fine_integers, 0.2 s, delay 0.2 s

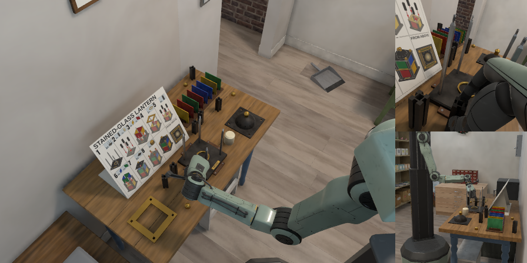R 476 414 72, 32 25 -91, 84 -52 15, 10, tips 20 35 149, 21 77 150, 8 52 89, -13 48 80. Base. Camera -252 419 1285, 61 -3 -79, -5 -100 1
47618,41393,7181,-26097,-15117,-6373,1022,1957,3535,14884,2098,7725,15038,763,5209,8948,-1293,4846,7967,0,0,0

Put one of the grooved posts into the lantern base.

47619,41392,7189,-26097,-15116,-6376,17,2112,4692,14546,2292,6379,14697,761,5212,8551,-1293,4846,7567,11,0,3
